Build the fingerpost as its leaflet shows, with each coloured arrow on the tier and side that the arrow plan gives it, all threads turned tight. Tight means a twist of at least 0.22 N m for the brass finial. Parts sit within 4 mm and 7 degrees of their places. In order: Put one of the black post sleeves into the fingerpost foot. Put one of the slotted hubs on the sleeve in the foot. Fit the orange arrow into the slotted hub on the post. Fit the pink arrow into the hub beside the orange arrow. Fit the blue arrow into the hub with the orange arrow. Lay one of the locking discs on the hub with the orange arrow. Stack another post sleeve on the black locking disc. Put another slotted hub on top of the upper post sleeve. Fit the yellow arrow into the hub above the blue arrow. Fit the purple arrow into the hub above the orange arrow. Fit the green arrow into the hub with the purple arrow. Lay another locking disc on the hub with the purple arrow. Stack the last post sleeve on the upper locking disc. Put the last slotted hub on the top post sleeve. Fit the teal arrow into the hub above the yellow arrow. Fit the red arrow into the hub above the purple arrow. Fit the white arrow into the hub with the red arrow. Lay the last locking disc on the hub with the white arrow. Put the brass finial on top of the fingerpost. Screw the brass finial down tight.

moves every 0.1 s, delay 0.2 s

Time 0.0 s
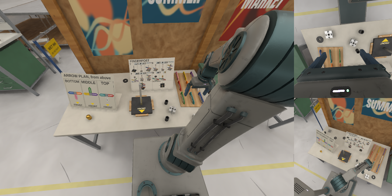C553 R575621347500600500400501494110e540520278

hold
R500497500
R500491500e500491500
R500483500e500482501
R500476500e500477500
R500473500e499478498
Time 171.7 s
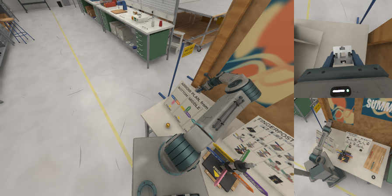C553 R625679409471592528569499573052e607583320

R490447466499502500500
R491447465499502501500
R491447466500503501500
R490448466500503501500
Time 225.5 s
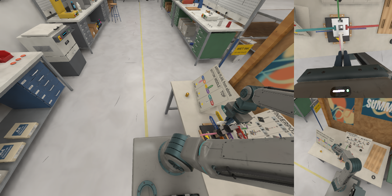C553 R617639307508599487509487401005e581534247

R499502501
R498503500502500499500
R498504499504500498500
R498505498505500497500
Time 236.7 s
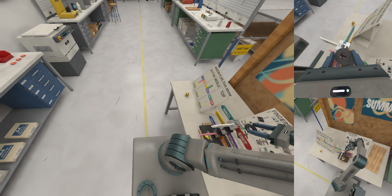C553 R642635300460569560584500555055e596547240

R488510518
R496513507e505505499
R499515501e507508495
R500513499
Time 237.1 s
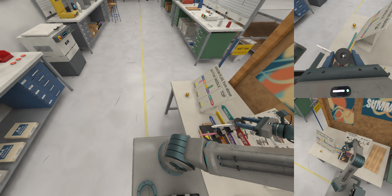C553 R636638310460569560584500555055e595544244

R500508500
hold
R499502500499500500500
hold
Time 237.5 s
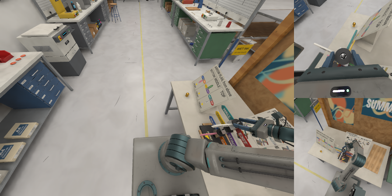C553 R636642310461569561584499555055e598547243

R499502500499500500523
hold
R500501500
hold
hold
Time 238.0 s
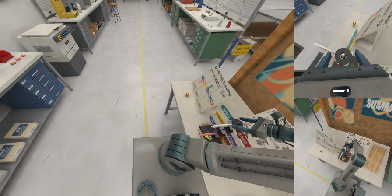C553 R635642310461570560584500555078e597547243

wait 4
R509488487
R517477476500499500500
R516471485500498499500
R508474508499494499497
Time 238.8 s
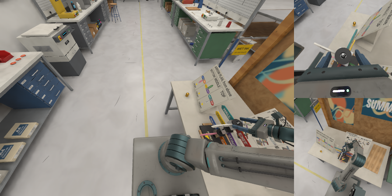C553 R636642309461570560584500555078e597547243

R495484534496487497500e505497522
R484496550494480495500e510500532
R478503556493474493500e512503541
R478505557493471492496e513506546
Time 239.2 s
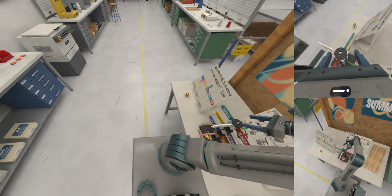C553 R640631310457572554578500562075e596545247

R480508556494470490500e512508548
R481512554495471489500e511511549
R482516553496471489500e510514550
R483519553497470489496e508517551
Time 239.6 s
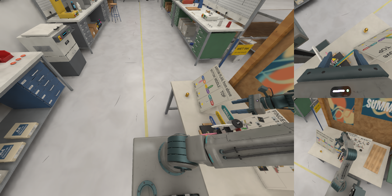C553 R632633333449582527547500588071e602547265

R484524553499470488500e506519552
R484528552500470488500e502521551
R485530551501470488500e499522550
R486533550503470488495e498524548
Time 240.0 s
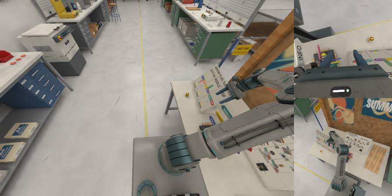C553 R625641355457590502506500600067e605554286

R487536549504471489500
R487538548505471489500
R487539548507470489500
R488540548508470490495
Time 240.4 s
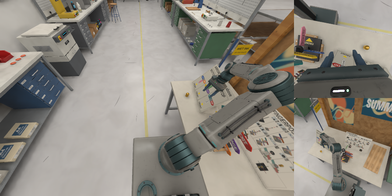C553 R619654377474596490463500593062e605564307

R488540548508471491500e492532533
R488541548509472492500e491533532
R488542547508477494500e489537531
R488544542506483496500
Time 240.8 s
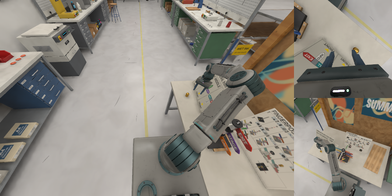C553 R614671397492599492427500568057e601577324

R491544530504490498500
R496539516
R500523505
R501509501
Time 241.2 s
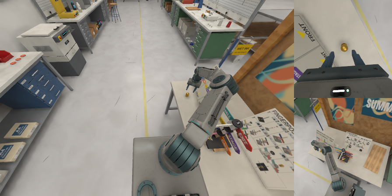C553 R609689414500600498412500547057e596593336

hold
hold
R501499500
hold
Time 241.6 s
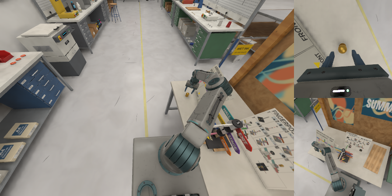C553 R608695416500600499411500546057e595598339

hold
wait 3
R500513499
R500526498
R499531499
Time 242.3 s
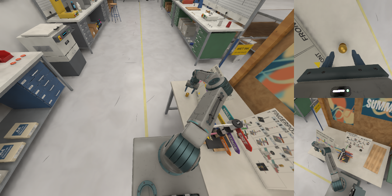C553 R609695416500600500412500547057e595598339

R500524500
R500514499
hold
hold
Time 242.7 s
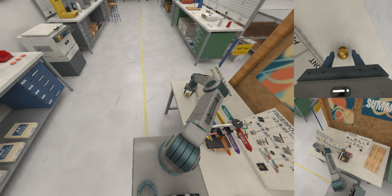C553 R608704416500600499412500547057e595605340

R500500500500500500460
R500500500500500500460
R500500500500500500460
R500500500500500500490
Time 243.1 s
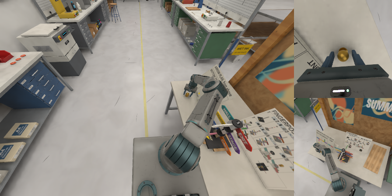C553 R609707416500600500412500547051e595605340

R499500500500500500490
R499500500501500500490
hold
R500500500500500500500
hold
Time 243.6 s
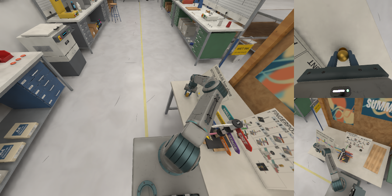C553 R609707416500600500411500547033e595605340

hold
hold
R500479499e505487495
R500459496500499500500
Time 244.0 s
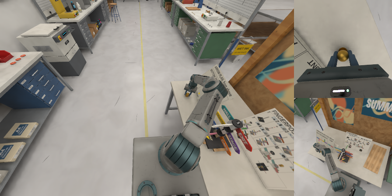C553 R609707416500600500411500547033e595605340

R503447482501494500500
R504450465500487501500
R507456452500478501500
R507463446500470500500e521455452
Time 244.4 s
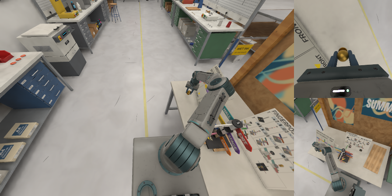C553 R609694413500600500410500543033e597594336

R506468444500465500500e520462449
R506469444499464500500e516466448
R506470444499464501500
R506470444500465501500
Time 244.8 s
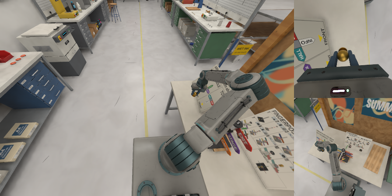C553 R611678391500600501400500506033e605574316

R506470444500465501500
R506470444500464500500e502475442
R507471444500464500500e500479441
R507471444500464500500e496481440
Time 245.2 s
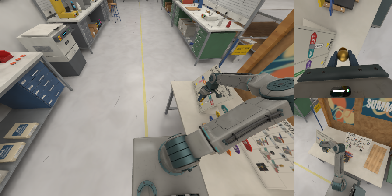C553 R614666368500600500410500456033e608561294

R507470444500464500500e492483439
R506470444500464500500e488486438
R507470443500465501500e485490437
R507470443500465501500e483494437
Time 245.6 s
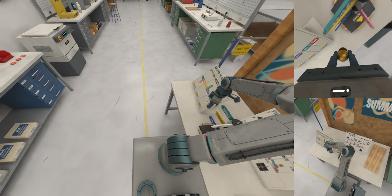C553 R616654345501600500444501417033e607552269

R508470443500468500500e480497437
R510471445500473500500
R516476455500483500500
R520482468500491500500
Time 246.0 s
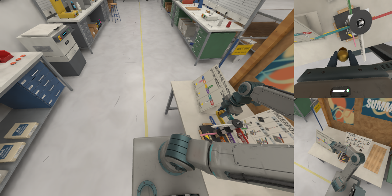C553 R619642321500600500489500401033e599549242

R515491483
hold
hold
R500499501
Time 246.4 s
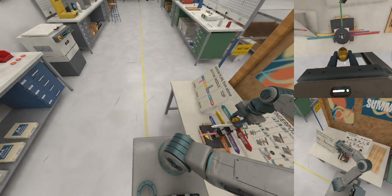C553 R625634307500600500506500400033e593550229

hold
hold
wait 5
R514500501
R528501502
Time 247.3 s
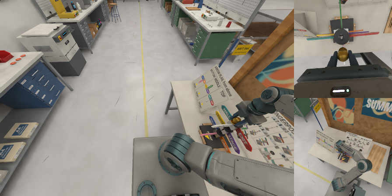C553 R625634307500600500506500400033e593550229

R530503503500500501500
R522503502
R510503501
R503503500
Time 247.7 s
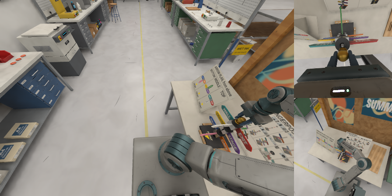C553 R634635308499600500506500400033e597553231

R500503500
R500503500
R500504500
R500505500
